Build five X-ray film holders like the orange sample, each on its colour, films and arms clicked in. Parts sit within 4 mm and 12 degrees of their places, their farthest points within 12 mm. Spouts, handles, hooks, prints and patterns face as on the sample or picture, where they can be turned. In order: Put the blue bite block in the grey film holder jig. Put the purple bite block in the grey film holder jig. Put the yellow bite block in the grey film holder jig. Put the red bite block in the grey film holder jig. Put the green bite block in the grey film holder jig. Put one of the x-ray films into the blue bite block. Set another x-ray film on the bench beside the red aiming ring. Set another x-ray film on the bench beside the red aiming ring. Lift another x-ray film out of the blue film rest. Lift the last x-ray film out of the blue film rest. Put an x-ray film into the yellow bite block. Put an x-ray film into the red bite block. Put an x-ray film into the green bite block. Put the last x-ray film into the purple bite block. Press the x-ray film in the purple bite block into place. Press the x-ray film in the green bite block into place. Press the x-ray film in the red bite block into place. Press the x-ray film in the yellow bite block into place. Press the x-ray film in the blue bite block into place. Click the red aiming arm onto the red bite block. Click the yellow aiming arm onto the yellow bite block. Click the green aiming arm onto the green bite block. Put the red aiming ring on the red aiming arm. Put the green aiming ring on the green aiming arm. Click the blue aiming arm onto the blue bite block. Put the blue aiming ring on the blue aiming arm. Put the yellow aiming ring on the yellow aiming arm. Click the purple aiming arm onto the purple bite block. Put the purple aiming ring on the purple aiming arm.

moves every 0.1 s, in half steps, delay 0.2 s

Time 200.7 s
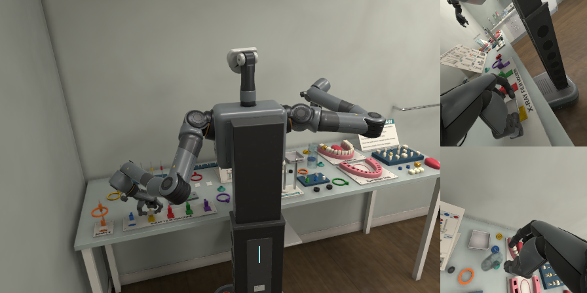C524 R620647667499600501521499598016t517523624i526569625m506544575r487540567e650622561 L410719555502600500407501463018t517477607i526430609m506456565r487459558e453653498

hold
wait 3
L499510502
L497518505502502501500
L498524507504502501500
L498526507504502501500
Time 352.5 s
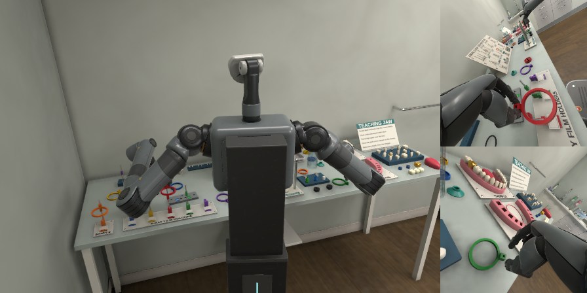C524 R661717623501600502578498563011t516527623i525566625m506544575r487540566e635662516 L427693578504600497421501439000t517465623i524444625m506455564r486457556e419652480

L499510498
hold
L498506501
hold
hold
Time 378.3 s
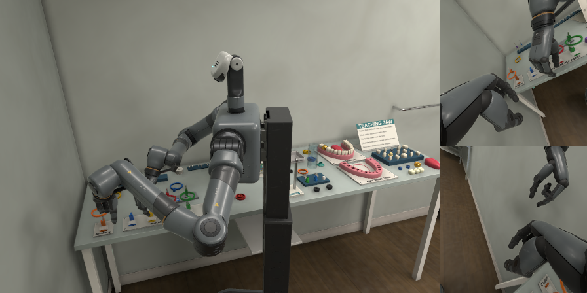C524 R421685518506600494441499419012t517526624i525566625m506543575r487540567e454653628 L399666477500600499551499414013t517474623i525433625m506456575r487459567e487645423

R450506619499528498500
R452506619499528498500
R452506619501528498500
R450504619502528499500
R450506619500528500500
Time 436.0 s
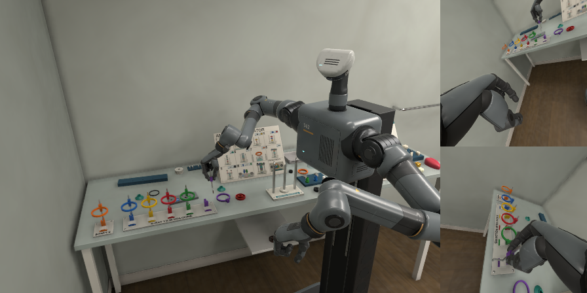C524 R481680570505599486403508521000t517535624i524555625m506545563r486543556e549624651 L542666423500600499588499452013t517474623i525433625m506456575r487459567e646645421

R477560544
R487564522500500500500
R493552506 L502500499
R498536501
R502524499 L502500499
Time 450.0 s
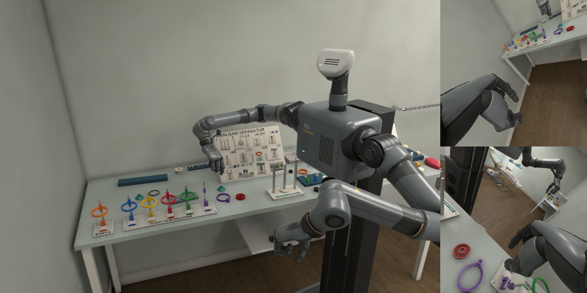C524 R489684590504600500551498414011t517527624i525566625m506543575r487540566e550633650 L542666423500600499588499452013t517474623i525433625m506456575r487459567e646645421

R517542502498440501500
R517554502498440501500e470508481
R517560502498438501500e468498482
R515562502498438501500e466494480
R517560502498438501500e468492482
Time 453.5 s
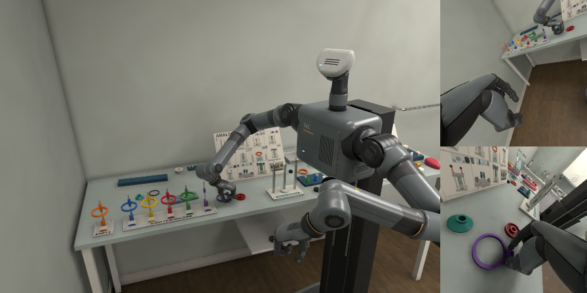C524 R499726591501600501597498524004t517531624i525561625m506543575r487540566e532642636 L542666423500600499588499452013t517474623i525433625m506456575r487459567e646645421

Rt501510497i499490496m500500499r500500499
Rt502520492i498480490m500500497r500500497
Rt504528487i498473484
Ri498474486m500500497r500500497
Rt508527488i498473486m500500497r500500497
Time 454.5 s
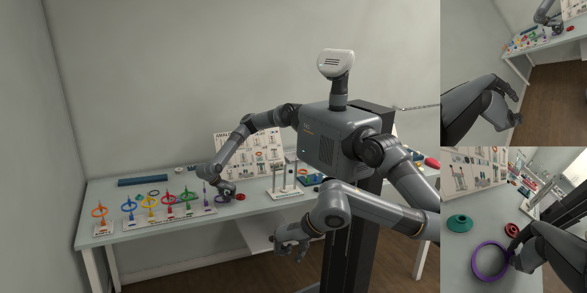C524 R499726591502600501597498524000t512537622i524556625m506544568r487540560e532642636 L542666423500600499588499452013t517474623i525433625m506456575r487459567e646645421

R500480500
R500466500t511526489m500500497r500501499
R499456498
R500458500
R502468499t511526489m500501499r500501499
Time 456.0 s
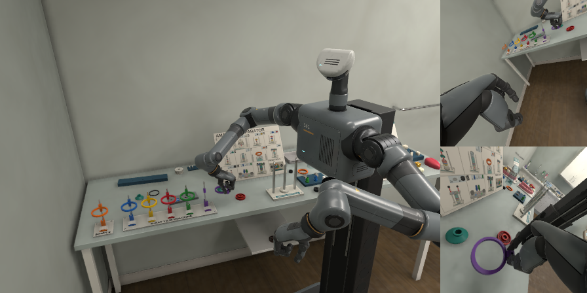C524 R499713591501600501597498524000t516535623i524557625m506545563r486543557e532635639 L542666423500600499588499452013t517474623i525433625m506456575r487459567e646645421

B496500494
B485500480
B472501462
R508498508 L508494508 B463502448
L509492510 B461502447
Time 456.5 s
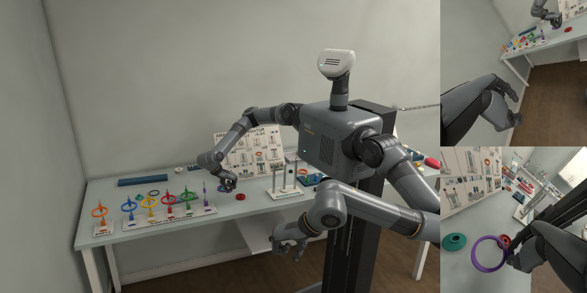C524 R504713596502600502598498520000t516535623i524556625m506545563r486543557e537635642 L541667426501600499586499449013t517474623i525433625m506456575r487459567e646645421

R505498505 B468501458
B481501477
L491508488
R487502489 L489508489
hold
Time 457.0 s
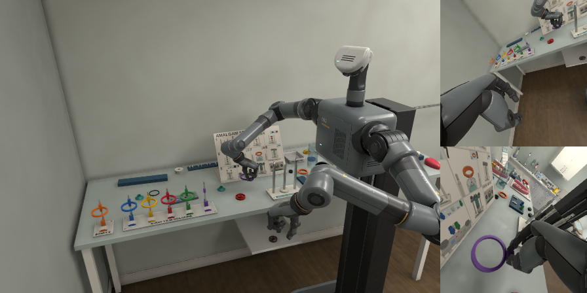C524 R531712620501600501600499505000t517535623i524557625m506545563r486543557e571635660 L541665447500600498577499437013t517474623i525433625m506456575r487459567e641645424

hold
hold
hold
L499502498
hold
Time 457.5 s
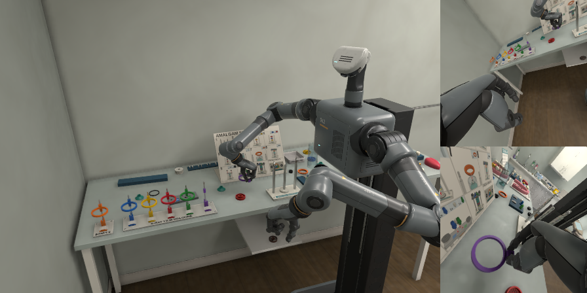C524 R528713618502600501600498506000t517535623i524557625m506545563r486543557e569635659 L541666445500600499578499437013t517474623i525433625m506456575r487459567e642645424

hold
hold
R495480497500514500500
R485458492500530500500
R476442488500544500500
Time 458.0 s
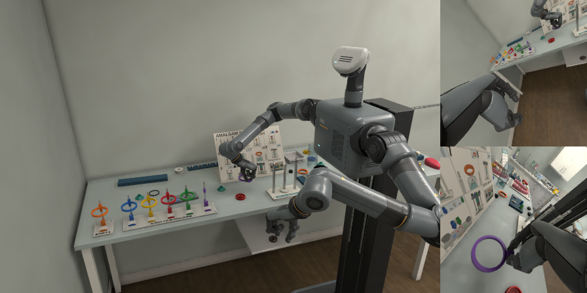C524 R528712618502600501600498505000t517535623i524557625m506545563r486543557e570635659 L540666445500600499578499437013t517474623i525433625m506456575r487459567e642645424

R471434485500552500500
R469436484500556500500
R469446484500560500500
R469464484499560498500
R467480484499560498500
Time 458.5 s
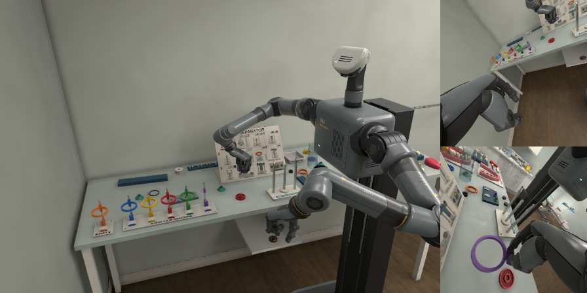C524 R521696614502600501592499460000t517535623i524557625m506545563r486543557e570629661 L540666445500600499578499437013t517474623i525433625m506456575r487459567e642645424

R467490484500560500500
R467496484500562500500
R469498484500562500500e513482509
R469498484498560501500
R469498484498560501500
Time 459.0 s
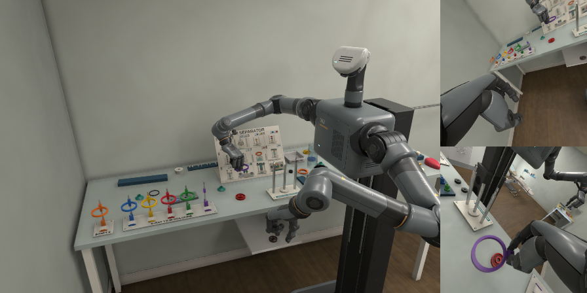C524 R512692609503600499554498416000t517535623i524557625m506545563r486543557e572626663 L540666445500600499578499437013t517474623i525433625m506456575r487459567e642645424

R468498482500560500500
R469498484500560500500
R469496484501560502500
R471498483501560502500
R468498482500560500500
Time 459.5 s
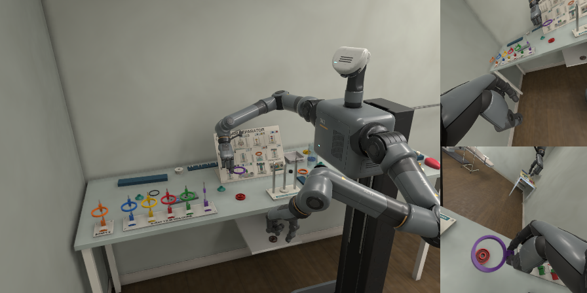C524 R503691605503600497500497400000t517535623i524557625m506545563r486543557e575621665 L540666445500600499578499437013t517474623i525433625m506456575r487459567e642645424

R469498484500560500500
R467498484501562502500
R469500484501562502500
R470498481500560500500
R470498481500560500500
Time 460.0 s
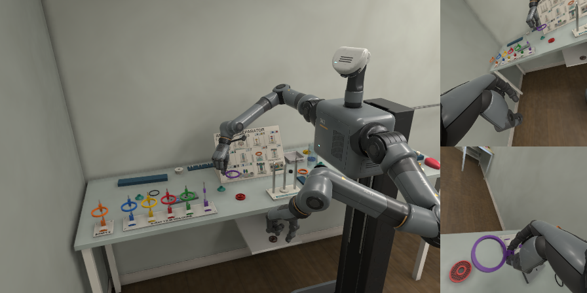C524 R494691600501600496445498417000t517535623i524557625m506545563r486543557e577613665 L540666445500600499578499437013t517474623i525433625m506456575r487459567e642645424

R470498481501560502500
R468498482499560502500
R468498482499560502500
R468498482501562502500
R468498482501562502500
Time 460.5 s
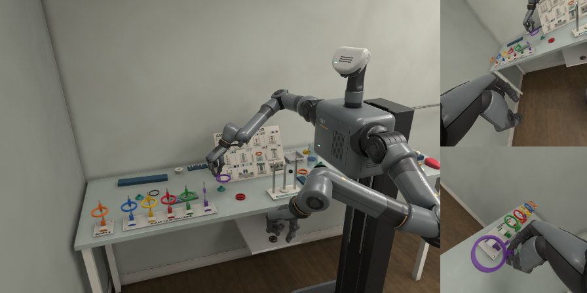C524 R485690595500600495409497459000t517535623i524557625m506545563r486543557e576620665 L540666445500600499578499437013t517474623i525433625m506456575r487459567e642645424

R468498480502562501500
R468498482502562499500
R468498482500558500500
R472498483500554500500
R480498487502542501500
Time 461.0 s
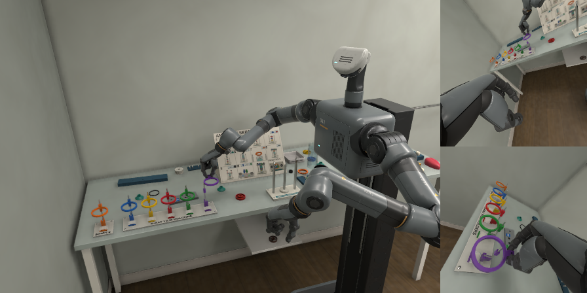C524 R476689591497600495401497516000t517535623i524557625m506545563r486543557e568641656 L540666445500600499578499437013t517474623i525433625m506456575r487459567e642645424

R487498491502526501500
R493500496500516500500
R495500497500512500500
hold
R498500499500504500500
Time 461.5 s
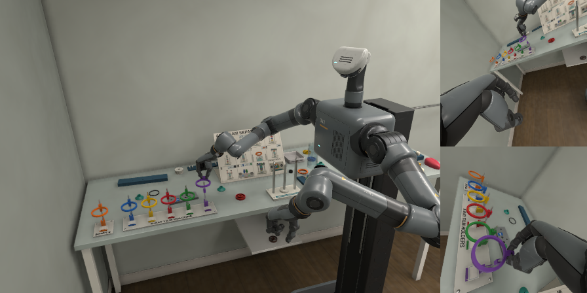C524 R472689588495600496410497544000t517535623i524557625m506545563r486543557e560650646 L540666445500600499578499437013t517474623i525433625m506456575r487459567e642645424

Rt509528487
hold
hold
hold
hold
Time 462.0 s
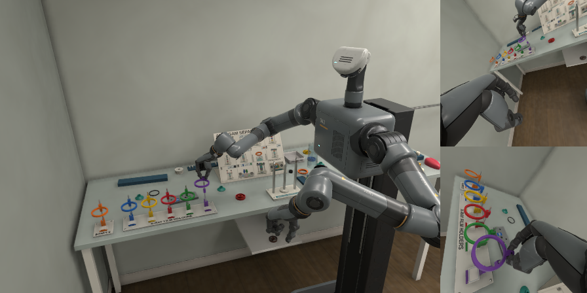C524 R471689588495600497412497547000t517535623i524557625m506545563r486543557e559650644 L540666445500600499578499437013t517474623i525433625m506456575r487459567e642645424

R501502502500484500500
R499504502499468498500
R499506502499460496500e516474529
R499508502498458499500
R499510502498468499500
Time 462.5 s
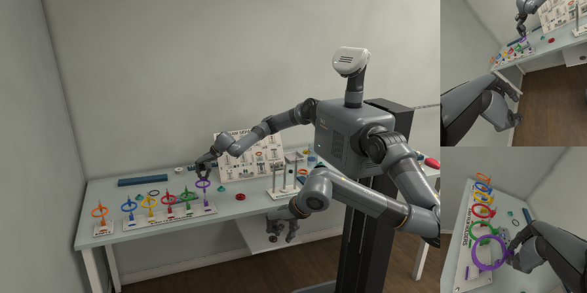C524 R471690588497600496405498533000t517535623i524557625m506545563r486543557e560649647 L540666445500600499578499437013t517474623i525433625m506456575r487459567e642645424

R500510500498482499500
R500510500
R500512500
R500510500
R500508500
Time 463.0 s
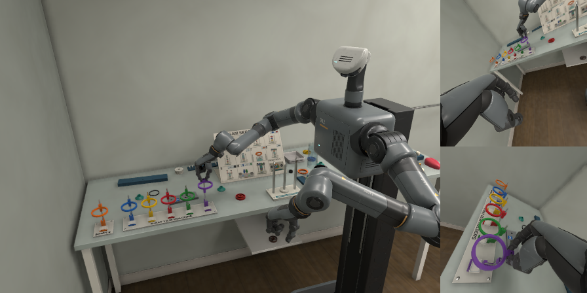C524 R471692588499600494401499513000t517535623i524557625m506545563r486543557e563645651 L540666445500600499578499437013t517474623i525433625m506456575r487459567e642645424

hold
hold
hold
hold
hold
R502512499500498500500
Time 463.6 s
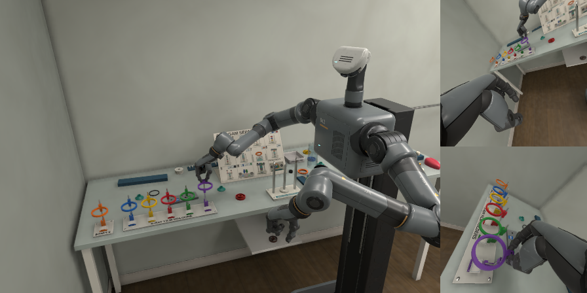C524 R471693588498600494401499513000t517535623i524557625m506545563r486543557e563646651 L540666445500600499578499437013t517474623i525433625m506456575r487459567e642645424

R502522499500496500500
R500530500500496500500
R500534500500496500500
R500532500500496500500
R500528500
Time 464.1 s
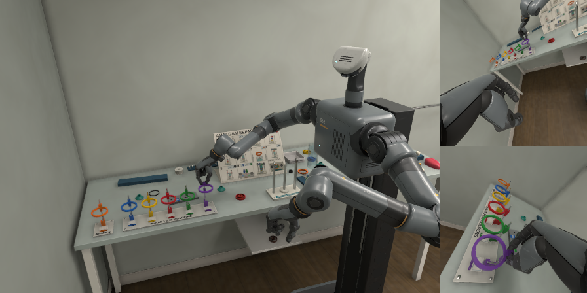C524 R471698588498600494401499510000t517535623i524557625m506545563r486543557e564647650 L540666445500600499578499437013t517474623i525433625m506456575r487459567e642645424

R502524501
R502518499500500500500
R500512500
R500508500500500500500
R502504499
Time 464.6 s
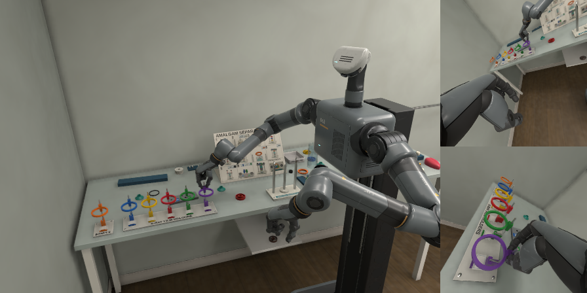C524 R471702588498600494400498509000t517535623i524557625m506545563r486543557e565649650 L540666445500600499578499437013t517474623i525433625m506456575r487459567e642645424

R501500498
hold
hold
hold
hold
Rt507528488
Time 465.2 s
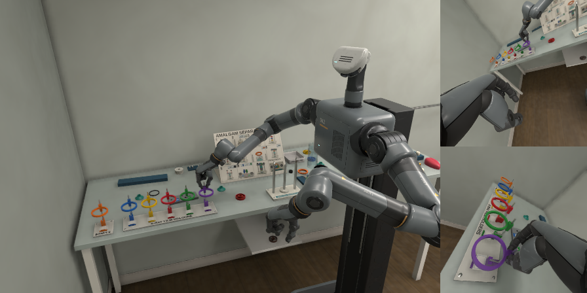C524 R471702588498600494400498509000t517535623i524557625m506545563r486543557e565649650 L540666445500600499578499437013t517474623i525433625m506456575r487459567e642645424

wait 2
Rt504514495i499485494
Rt501500500i500499500
Rt500499500i500501500
Rt500499500i500502500
Rt501499500i500502500
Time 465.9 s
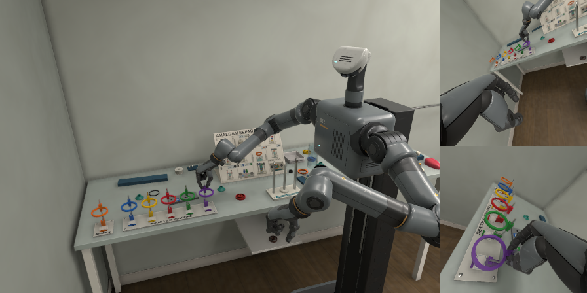C524 R471702587498600494400498509001t517534623i524558625m506545563r486543557e565649650 L540666445500600499578499437013t517474623i525433625m506456575r487459567e642645424

Rt501498500i500502500
Rt501492500i501508500m500499504r500499504
Rt500493500m500499507r500499505
Ri501505500m500499509r500499505
Rt499499500m500500506r500499505
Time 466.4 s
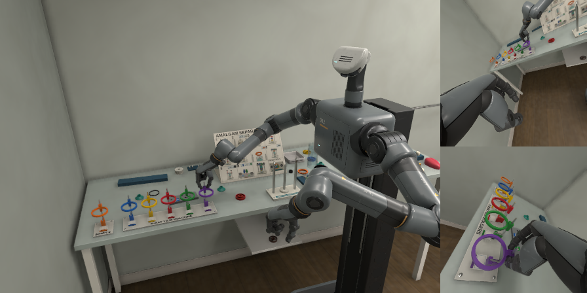C524 R471702587498600494400498509008t518529624i525564625m506544565r487542559e565649650 L540666445500600499578499437013t517474623i525433625m506456575r487459567e642645424

Rm500501505r500499504
Rr500499504
hold
Rm500500501
hold
hold
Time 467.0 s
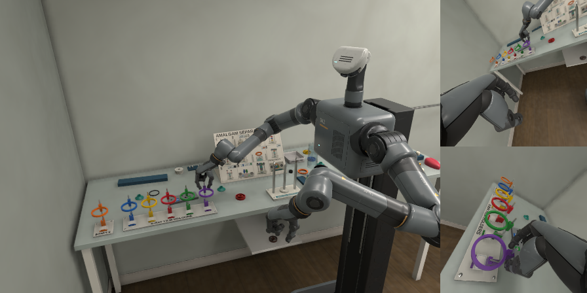C524 R471702587498600494400498509013t517526624i525567625m506544575r487541566e565649650 L540666445500600499578499437013t517474623i525433625m506456575r487459567e642645424

R500470500
R500444500e493470512
R504440501
R512450499
R523446494
R533438493
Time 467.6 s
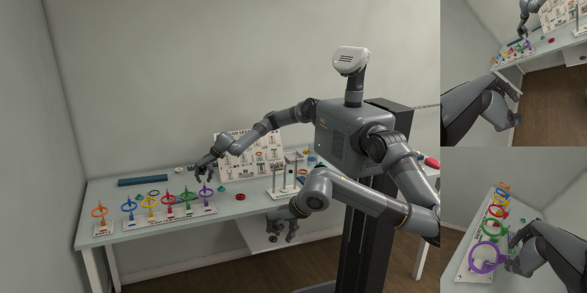C524 R472692587498600494400498509013t517526624i525567625m506544575r487541566e564645652 L540666445500600499578499437013t517474623i525433625m506456575r487459567e642644424

R543434490
R547438489
R539452491
R526468495
R515482496
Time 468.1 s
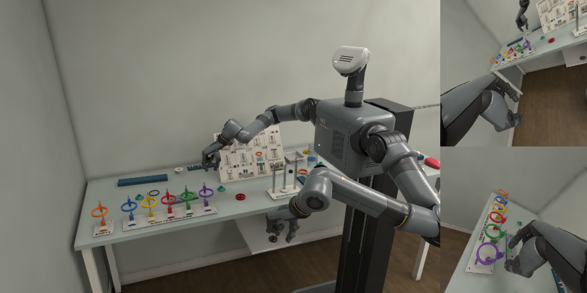C524 R482675585497600494400498509013t517526624i525567625m506544575r487541566e566638656 L540666445500600499578499437013t517474623i525433625m506456575r487459567e642644424

R510488497
R506492498
R504494499
hold
hold
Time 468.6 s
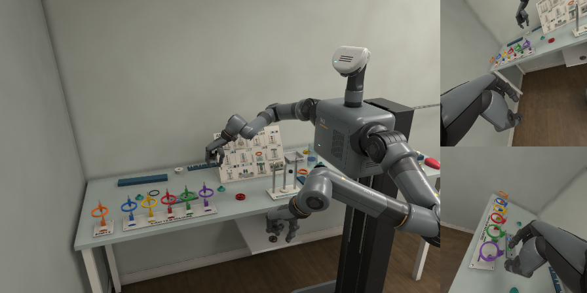C524 R486671584498600494400498509013t517526624i525567625m506544575r487541566e567636658 L540666445500600499578499437013t517474623i525433625m506456575r487459567e642644424

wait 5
R499500498
hold
hold
hold
hold
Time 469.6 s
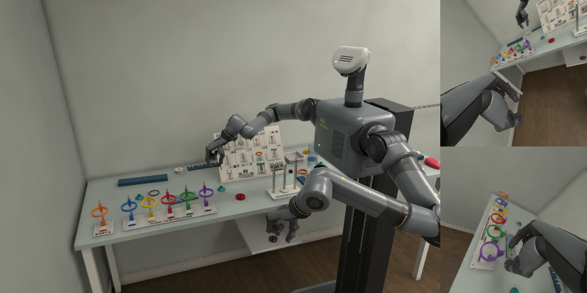C524 R486671584498600494400498509013t517526624i525567625m506544575r487541566e567636658 L540666445500600499578499437013t517474623i525433625m506456575r487459567e642644424

hold
hold
hold
hold
hold
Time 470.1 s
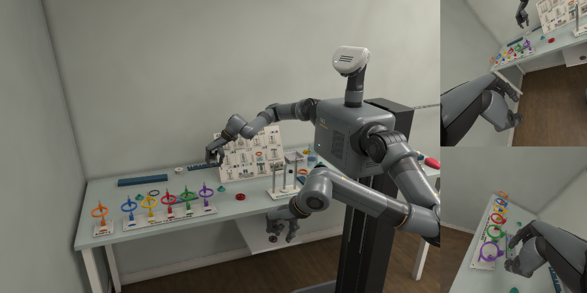C524 R486671584498600494400498509013t517526624i525567625m506544575r487541566e567636658 L540666445500600499578499437013t517474623i525433625m506456575r487459567e642644424

hold
hold
hold
hold
hold
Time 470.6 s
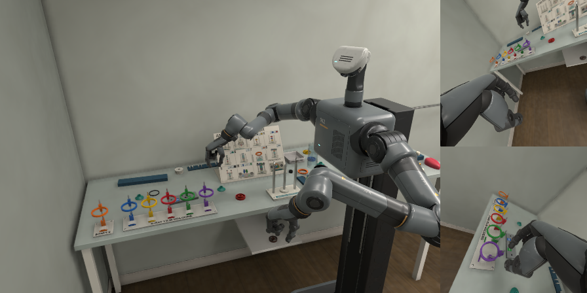C524 R486671584498600494400498509013t517526624i525567625m506544575r487541566e567636658 L540666445500600499578499437013t517474623i525433625m506456575r487459567e642644424

done
